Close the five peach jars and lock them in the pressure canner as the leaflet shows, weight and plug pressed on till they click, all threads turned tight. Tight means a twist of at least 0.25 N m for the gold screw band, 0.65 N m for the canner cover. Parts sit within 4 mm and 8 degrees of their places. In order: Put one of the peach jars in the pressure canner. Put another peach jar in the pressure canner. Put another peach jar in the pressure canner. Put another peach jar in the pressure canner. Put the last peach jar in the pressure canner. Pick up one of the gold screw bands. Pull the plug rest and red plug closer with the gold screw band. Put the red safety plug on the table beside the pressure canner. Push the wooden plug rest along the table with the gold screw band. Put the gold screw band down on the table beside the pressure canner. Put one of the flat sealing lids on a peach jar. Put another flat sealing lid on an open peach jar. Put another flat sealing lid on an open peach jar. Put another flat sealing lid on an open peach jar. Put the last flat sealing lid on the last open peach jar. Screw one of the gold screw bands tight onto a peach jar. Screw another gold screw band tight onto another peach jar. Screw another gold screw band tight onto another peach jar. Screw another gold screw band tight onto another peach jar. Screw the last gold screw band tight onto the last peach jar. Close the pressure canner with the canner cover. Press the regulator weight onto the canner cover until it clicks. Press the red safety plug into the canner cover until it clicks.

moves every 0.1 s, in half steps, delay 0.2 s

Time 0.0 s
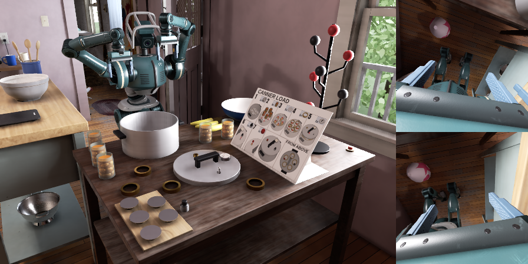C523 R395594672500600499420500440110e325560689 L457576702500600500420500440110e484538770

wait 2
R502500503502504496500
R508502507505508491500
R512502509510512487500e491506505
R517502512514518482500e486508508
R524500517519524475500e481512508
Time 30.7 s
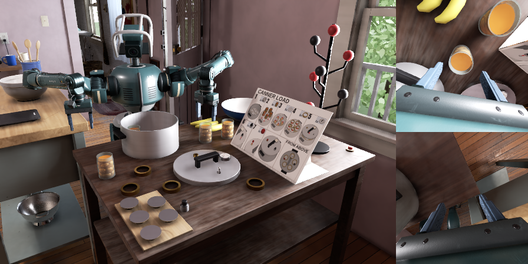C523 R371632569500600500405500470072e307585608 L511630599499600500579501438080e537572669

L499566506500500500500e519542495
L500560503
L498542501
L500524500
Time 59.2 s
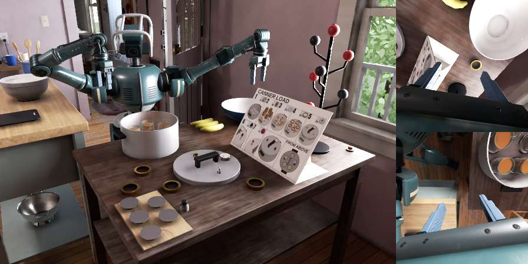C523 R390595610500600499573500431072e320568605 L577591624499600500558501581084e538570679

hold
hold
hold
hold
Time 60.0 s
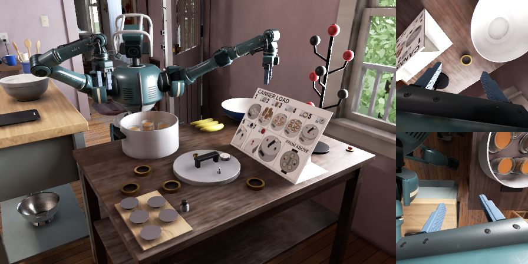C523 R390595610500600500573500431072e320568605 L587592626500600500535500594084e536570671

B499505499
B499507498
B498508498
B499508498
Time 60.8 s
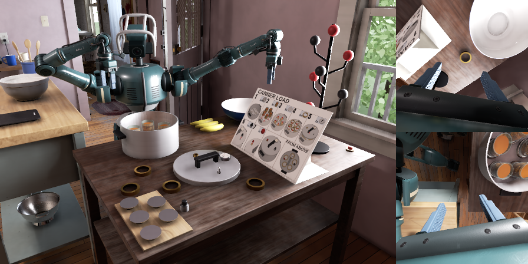C523 R394595613500600500572500431072e324568609 L591592627500600500536500593084e541570672

B498510498
B498511498
B498511497
B498510497
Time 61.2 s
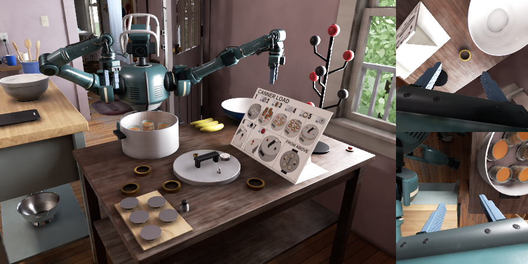C523 R398595615500600500572500430072e327568612 L595592628500600500537500593084e544570673

B498509498
B499509498
B499508498
B499507498
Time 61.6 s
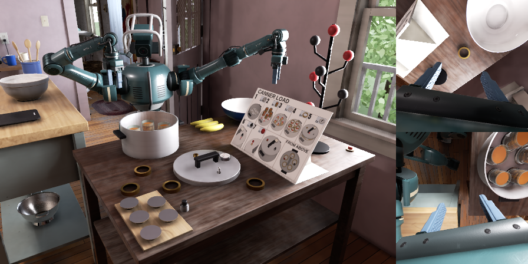C523 R401595617500600500571500430072e331568614 L598592629500600500538500593084e548570674

B499507498
B499506498
B499504499
B499503500
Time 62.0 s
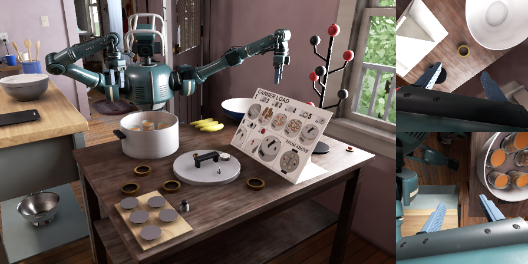C523 R403595619500600500571500429072e333568616 L601592629500600500538500592084e551570675

hold
hold
hold
hold
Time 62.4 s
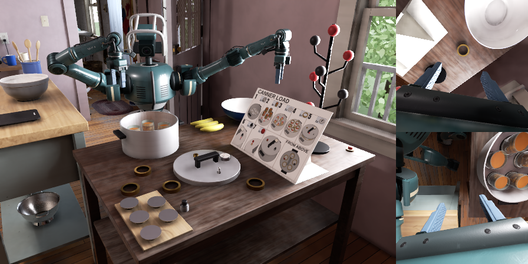C523 R404595620500600499571500429072e334568617 L602592629500600500538500592084e552570676

hold
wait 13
L505512506500476500500
L510524513500450500500
L515536519500430500500
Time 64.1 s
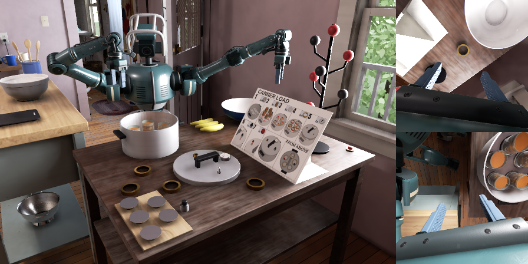C523 R404595619500600500571500429072e334568617 L602592629500600500537500593084e552570675

L518540519500418500500
L519544518500412503500
L522544518498412504500
L524546517496412508500
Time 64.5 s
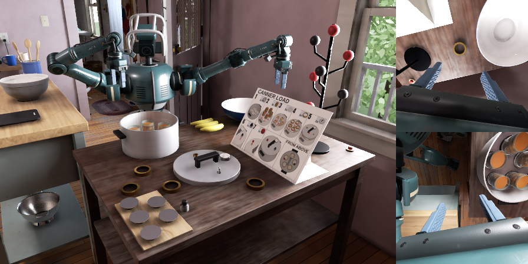C523 R404595619500600500571500429072e334568617 L605599633500600500484500599084e556573682

L526544513493412508500
L529544511490412510500
L533544507487412510500
L539546505482412509500
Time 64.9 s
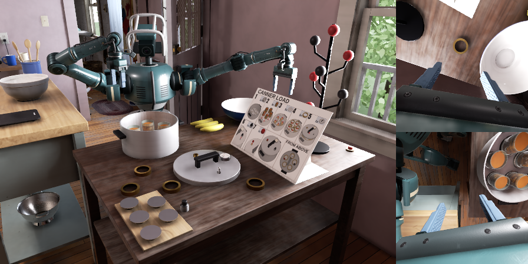C523 R404595619500600500571500429072e334568617 L610609636496600495428501569084e559578685

L542546502477414506500
L546546500474416503500
L546542500474420500500
L540532499479432499500
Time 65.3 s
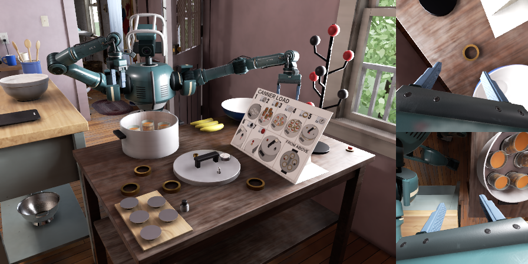C523 R404595619500600500571500429072e334568617 L619619637498598478401501512084e562585692

L530524499485450497500
L516514500492472496500
hold
hold
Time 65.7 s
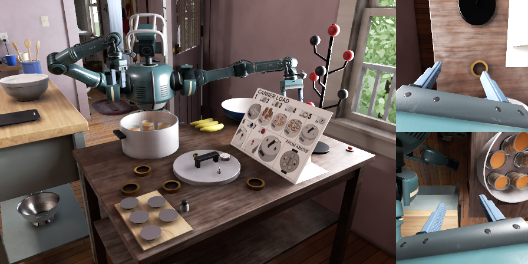C523 R404595619500600500571500429072e334568617 L626626637511594467405500468084e564592701

L500500500
L496504498501502502500
L477522493511516504500
L455542485523532507500
L433562476536548507500e500502462
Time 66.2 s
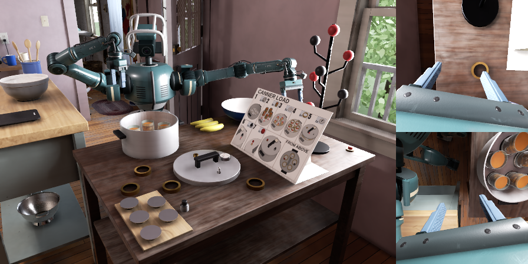C523 R404595619500600500571500429072e334568617 L626626637512593467406500467084e565593703

L422572472542556505500e499508457
L431564478535548503500
L449546484527536502500
L474524493516520500500
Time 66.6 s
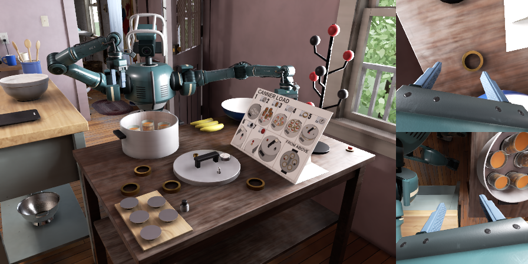C523 R404595619500600500571500429072e334568617 L614638632501599488400501498084e565593696

hold
hold
hold
L500526500
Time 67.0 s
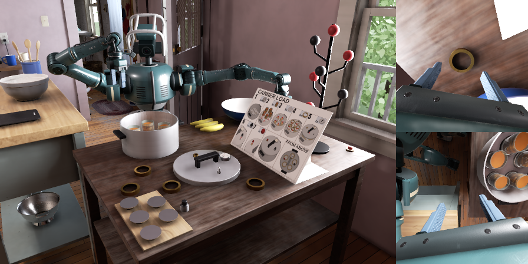C523 R404595619500600500571500429072e334568617 L607644630500600501401500515084e564594692

L502554499
L501566502
L500560500
L500542500499500498500
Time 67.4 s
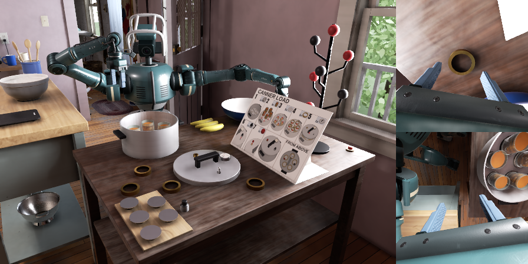C523 R404595619500600500571500429072e334568617 L607650630500600500401500515084e565595692

L501524502
L501510502
hold
hold
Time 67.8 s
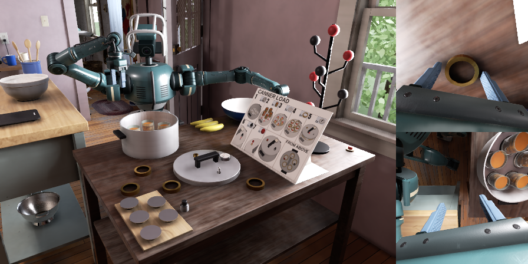C523 R404595619500600500571500429072e334568617 L607659630500600500401500515084e565598692

L500498500500500500473
hold
hold
hold
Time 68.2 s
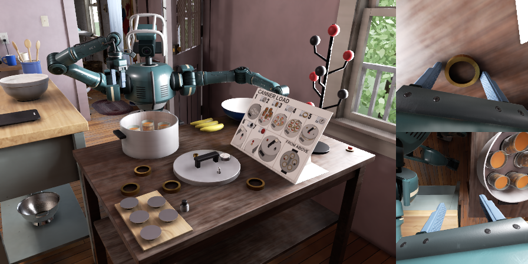C523 R404595619500600500571500429072e334568617 L607660630500600500401500515080e565598692

hold
hold
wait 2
L500488500
L500472500
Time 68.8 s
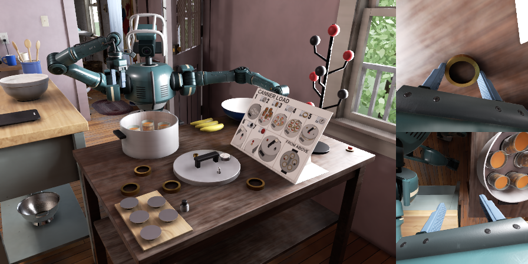C523 R404595619500600500571500429072e334568617 L607659630500600500401500515067e565598692

L499448498
L499428498
L502402499
L502382499
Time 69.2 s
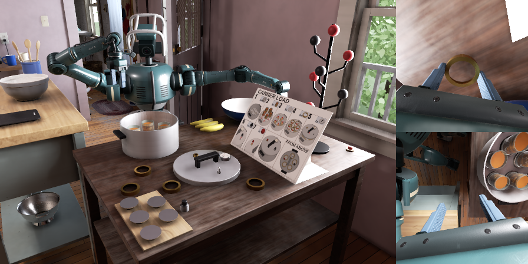C523 R404595619500600500571500429072e334568617 L607652630500600500401500515067e565597692

L499372498e487450477
L496372498500500500500
L486374496498502501500
L471380492497506500500
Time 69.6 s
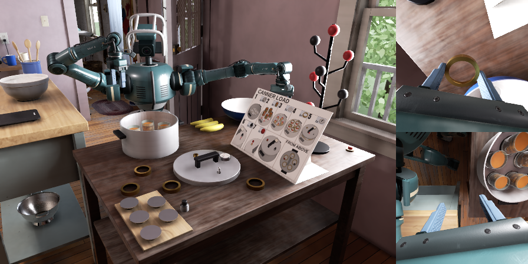C523 R404595619500600500571500429072e334568617 L607627630500600500401500515067e563589690

L446388486493510501500
L424402481491514502500
L405422476488518504500
L391438471487522506500e494484525
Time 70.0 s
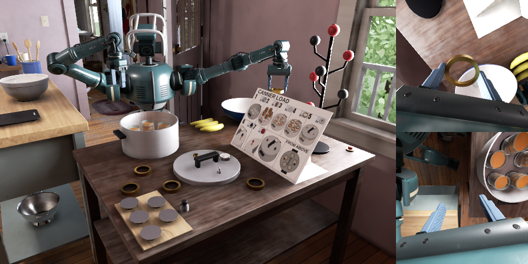C523 R404595619500600500571500429072e334568617 L599602628500600495402500520067e560579686

L385448471485524507500e496486521
L382452470485524507500e494484512
L380454470485522507500e489476509
L377454470486522508500e485472504
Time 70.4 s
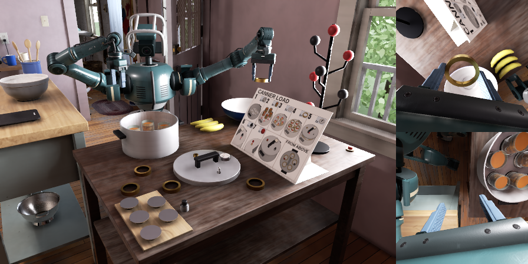C523 R404595619500600500571500429072e334568617 L576588623495599486406501535067e558575690

L377452470485524510500
R504502499499498498466 L378452468486524511500
R529508492495490494500 L380452470486524511500
R558514483491480489500 L378454468486526511500
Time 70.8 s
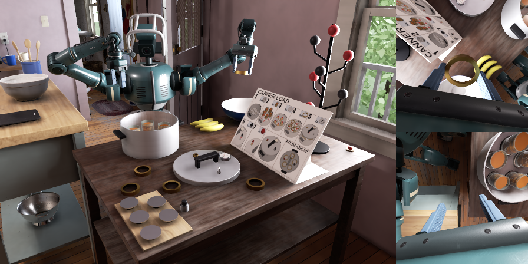C523 R404595619500600499571499429072e334568617 L550578617488597477414501551067e556570691

R588520476486470483500 L378458464481536518500
R609524473484464477500e554498468 L378464461476548524500e488492471
R619526470485460474500e555502467 L389478460472564535500e500512467
R622526470486458473500e557512463 L403498461471572543500e511534459
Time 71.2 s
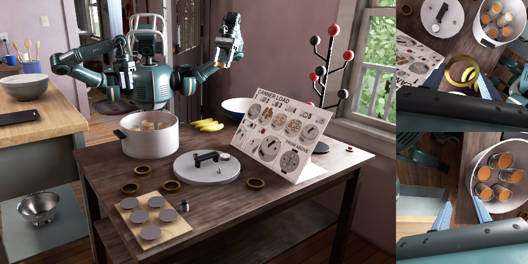C523 R418598616510599493581487443040e340568613 L524568610472591471428500569067e552565685

R623526472488458471500e556522461 L431544468478562540500e524556469
R621526473491460469500e556530461 L454586477486546531500e532566485
R620524474492460468500e554536462 L479614489494524518500
R623524475495460468500e557544463 L495626497498508507500
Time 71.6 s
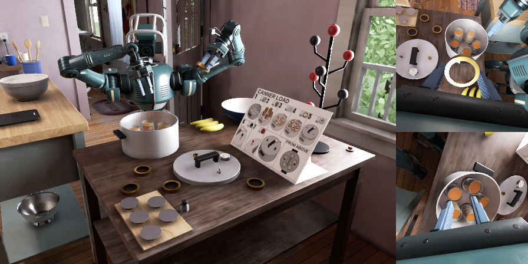C523 R444604609532594490590467471038e353570605 L505572603437575478466500594067e553570678

R622524478497458467500e561552465 L500630500
R621524479498458468500e564558468 L501630502
R618522478501460469500e567564472 L501628502
R612520481504462469500e570566478 L503622500
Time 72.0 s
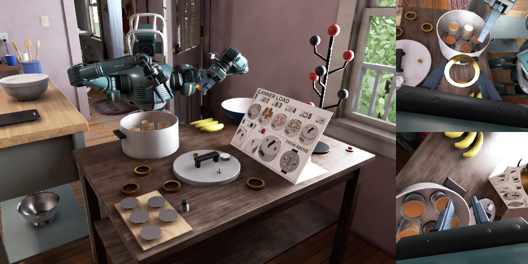C523 R469609604554584500584446499038e365579597 L503599603432571481473500596067e560583681

R589516484503470475500 L500600500
R564512488504478482500 L500572500
R533506494501488489500 L501538502
R512502499 L500514500
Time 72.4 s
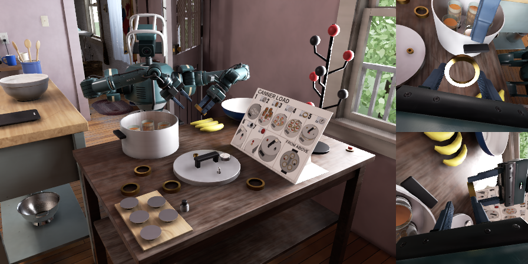C523 R490613600566573516571432517038e380591592 L504622602432571481473500596067e563592684

hold
hold
hold
hold
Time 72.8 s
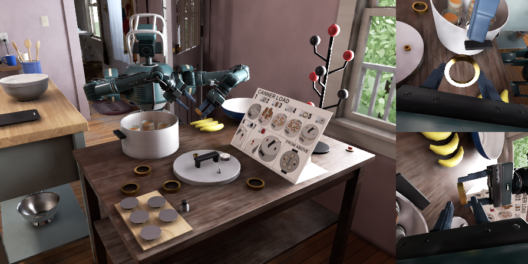C523 R493614600568571519568429519038e383595592 L504626602432571481473500596067e563594684

R499500498
hold
R499500498
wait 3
R514512502
R527524505
R531528507
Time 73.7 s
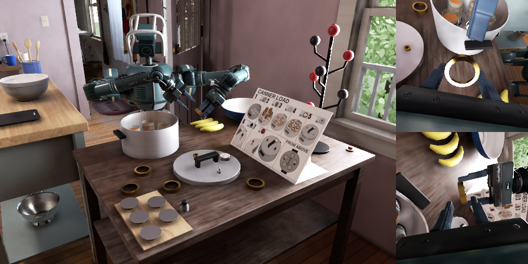C523 R493613600568571519568429519038e383595592 L504625602432571481473500596067e563594684

R525522506
R519518505
R515516503
R508510501
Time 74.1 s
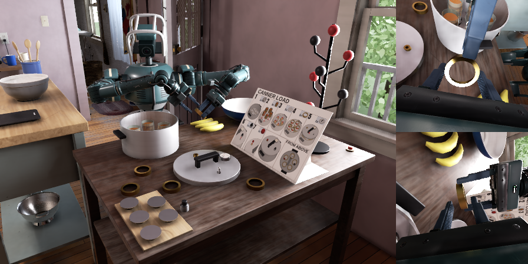C523 R498618601568571519568429519038e388597592 L504625602432571481473500596067e563594684

hold
hold
R500500503500500500469
hold
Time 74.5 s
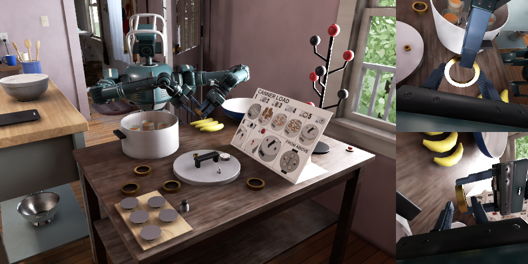C523 R500621601568571519568429519038e390598592 L504625602432571481473500596067e563594684

R500500500
hold
hold
hold
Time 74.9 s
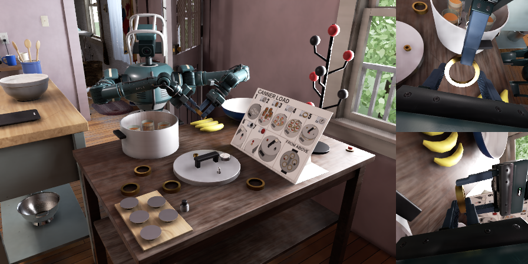C523 R500621601568571519568429519015e389598592 L504625602432571481473500596067e563594684

hold
hold
L500500500500500500513
hold
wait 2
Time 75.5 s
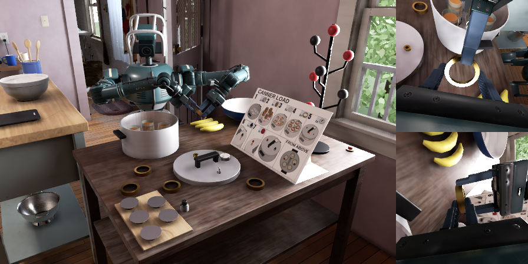C523 R500621601568571519568429519014e390598592 L504625602432571481473500596072e563594684

L507492502
L519480505
L530468509
L534464511
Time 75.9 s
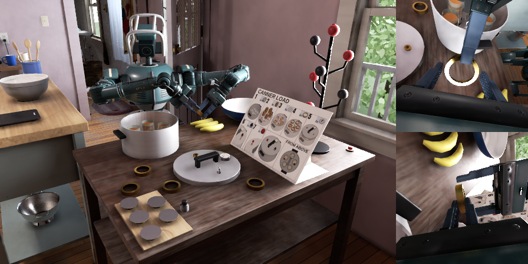C523 R500621601568571519568429519014e390598592 L505624603432571481473500596080e563594685

R500500500510508503500 L533466510
R500500500523524507500e498488501 L529470508
R500500500537540512500 L522478505500500500460
R500498500547550514500 L510490503500500500460
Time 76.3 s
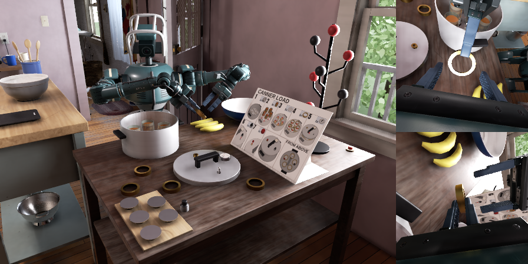C523 R500621601568571519570429513014e390598592 L512617605432571481473500596080e564593687

R500500500551554516500 L503498500500500500461
R499500498552556515500
R500500500554556516500e497480502 L500500500
R500500500554556516500
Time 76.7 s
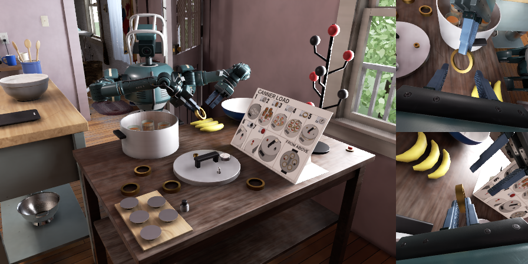C523 R500621601568571519572441464014e389595592 L514615605432571481473500596052e564593688

R500500500554556516500
R500500500554556516500
R500500500550552514500
R500500500543546512500e498480504
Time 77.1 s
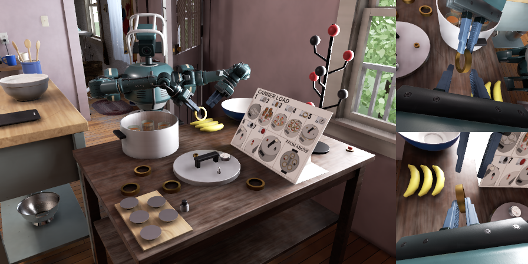C523 R500621601568571519552472419014e389592593 L514615605432571481473500596036e564593688

R500500500530532509500
R500498500514516504500
R500500500
R500500500500500500500
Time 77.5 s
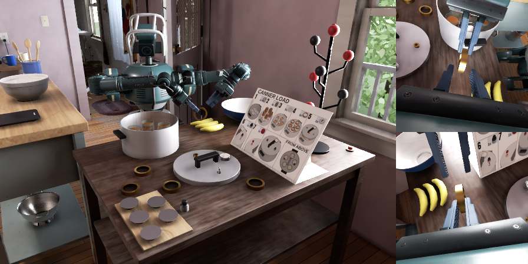C523 R500621601568571519527500404014e388588593 L514615605432571481473500596036e564593688

hold
L493506498
L481516495
L475524494
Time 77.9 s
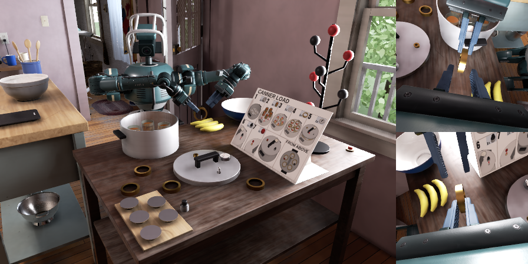C523 R501621601568571519527500404014e388588594 L514615605432571481473500596036e564593688

L478522495
L488514497
hold
L498500501
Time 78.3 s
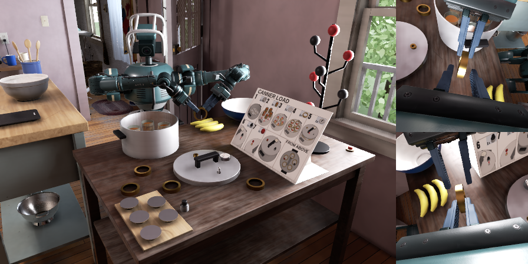C523 R501621601568571519527500404014e388588594 L509619604432571481473500596036e564593687

hold
hold
L499500498
L499502498500500500471
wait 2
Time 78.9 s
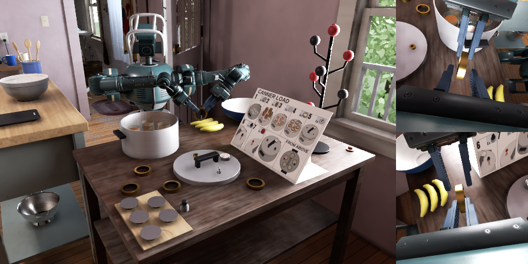C523 R501621601568571519527500404014e388588594 L509620604432571481473500596036e564593687

hold
hold
hold
hold
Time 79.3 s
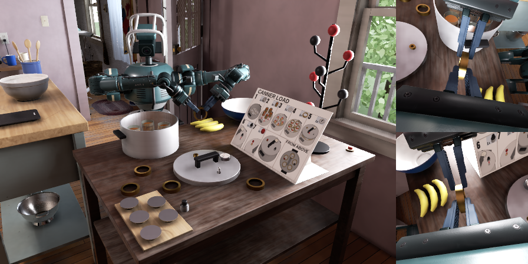C523 R501621601568571519527500404014e388588594 L508620604432571481473500596015e564593687

hold
R500500500500500500524
hold
hold
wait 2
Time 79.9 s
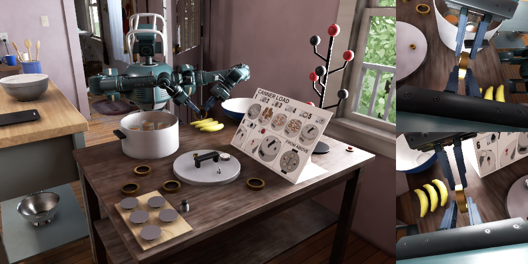C523 R501621601568571519527500404026e388588594 L508620604432571481473500596014e564593687

hold
R489488496
R470468491
R446456484499510506538
